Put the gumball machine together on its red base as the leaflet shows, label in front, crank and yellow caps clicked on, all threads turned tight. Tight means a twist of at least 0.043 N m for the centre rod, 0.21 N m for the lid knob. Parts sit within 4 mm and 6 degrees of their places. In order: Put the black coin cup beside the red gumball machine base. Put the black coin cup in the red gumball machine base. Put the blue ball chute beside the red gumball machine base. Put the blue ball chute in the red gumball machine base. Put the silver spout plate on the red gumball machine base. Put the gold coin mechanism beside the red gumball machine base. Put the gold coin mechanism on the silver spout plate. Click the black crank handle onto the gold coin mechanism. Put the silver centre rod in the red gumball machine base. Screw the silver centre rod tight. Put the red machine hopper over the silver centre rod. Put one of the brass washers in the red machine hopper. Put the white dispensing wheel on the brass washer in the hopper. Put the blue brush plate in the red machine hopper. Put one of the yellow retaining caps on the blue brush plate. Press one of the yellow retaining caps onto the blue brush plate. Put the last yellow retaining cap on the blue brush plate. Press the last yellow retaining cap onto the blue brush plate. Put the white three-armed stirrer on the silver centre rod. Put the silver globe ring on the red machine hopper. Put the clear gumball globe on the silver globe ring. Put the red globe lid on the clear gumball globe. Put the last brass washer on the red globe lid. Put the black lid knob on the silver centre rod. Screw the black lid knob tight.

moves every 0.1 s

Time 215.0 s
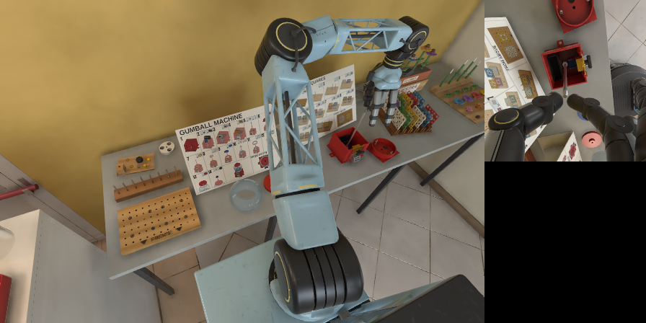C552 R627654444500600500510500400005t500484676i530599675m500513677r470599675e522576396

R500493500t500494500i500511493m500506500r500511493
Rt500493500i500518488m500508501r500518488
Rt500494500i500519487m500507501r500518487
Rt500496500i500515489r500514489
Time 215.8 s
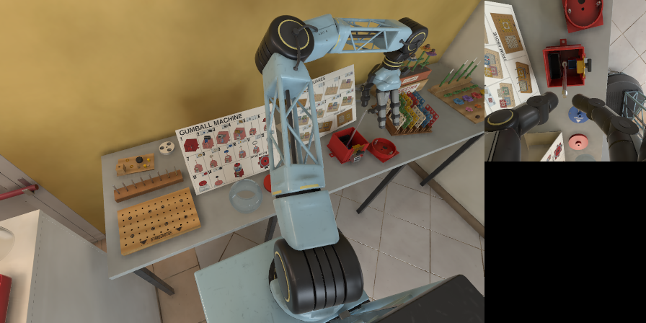C552 R626657444500600500530500405018t500478676i530623658m500520678r470624657e522574396

R499514500500476500500e501500500
R499515500500478500500i500504496e501501500
R500513500500483500500i500505496
R500510499500489500500
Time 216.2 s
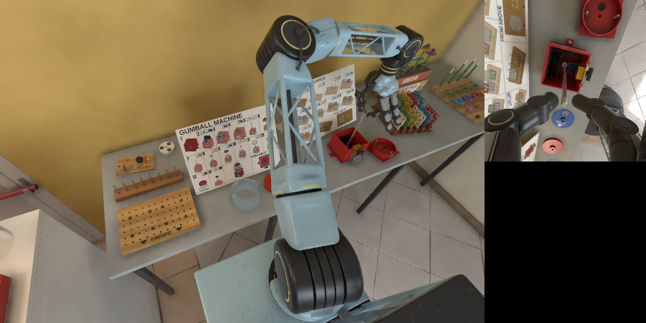C552 R626663444500600499556500417018t500478676i530623658m500520678r470625657e523574396

R499507500500495500500
Ri500501499
hold
hold
Rt500502500m500497500
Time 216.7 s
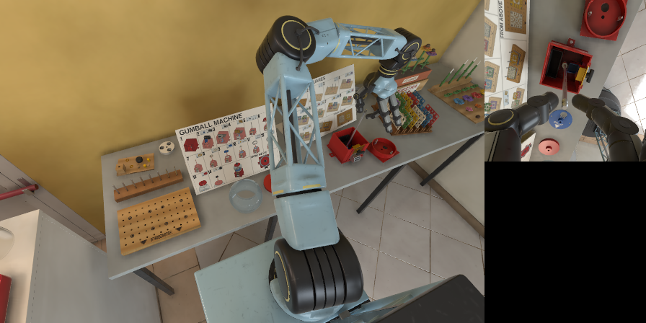C552 R626664444500600499558499419018t500479676i530625657m500519678r470625657e523574396

Rt500504500m500495500
Rt500504500m500495500
Rt500504500m500495500
Rt500504500m500495500
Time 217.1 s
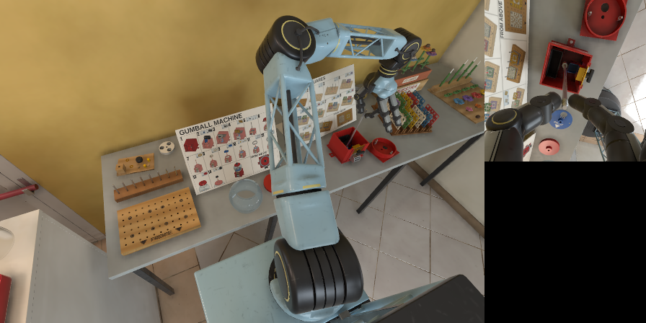C552 R626664444500600499558499418008t500483676i530625657m500514678r470625657e523574396

R500500500500499500500t500504500m500495500
Rt500504500m500495500
Rt500504498i500498502m500492496r500499501
Rt500509496i500494505m500484492r500495504
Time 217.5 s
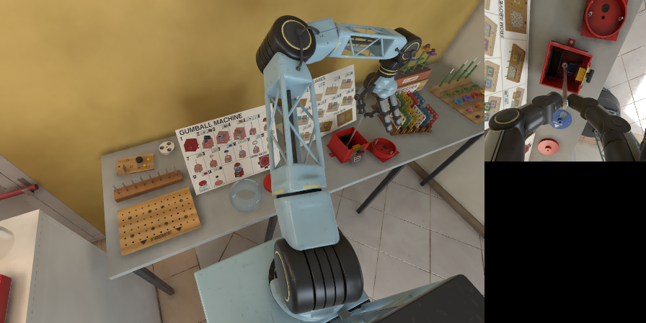C552 R626664444500600499559499419004t500485676i530624657m500511678r470625657e523574396

Rt500514493i500493506m500477488r500492507
R500499500500504500500i500493506r500493506
R500499500500512500500t500515494i500492506m500477489r500492506
R501499500500519500500i500492506r500492506
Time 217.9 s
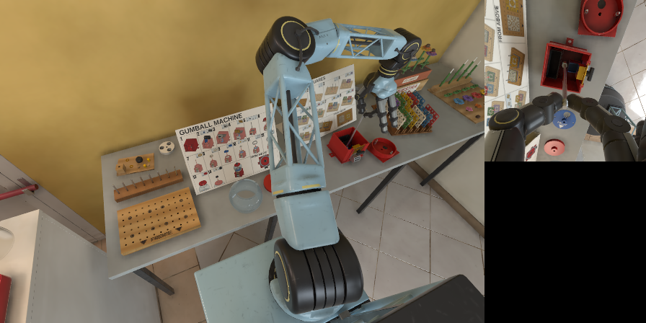C552 R626664444500600499549499413001t500486675i530615665m500510678r470615665e523575396

R501499500500522500500t500515493i500492506m500476487r500492506e497509504
R501499500500522500500i500492505r500492505
R501500500500522500500t500516493r500494504
R501499500500522500500i500497502r500497502
